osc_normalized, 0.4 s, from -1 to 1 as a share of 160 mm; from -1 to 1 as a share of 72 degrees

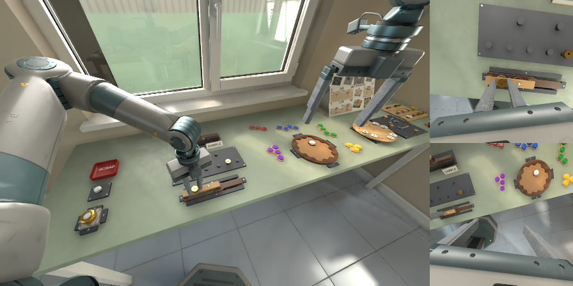R 501 -286 321, 0 0 -100, 0 -100 0, 128. L 414 109 53, 0 0 -100, 62 -79 0, 33. Camera 138 7 541, 73 7 -67, 9 -100 0

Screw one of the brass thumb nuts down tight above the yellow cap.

[0.000, -0.002, -0.001, 0.000, 0.000, 0.000, -1.00, 0.002, -0.003, -0.004, -0.001, 0.001, -0.513, 0.79]
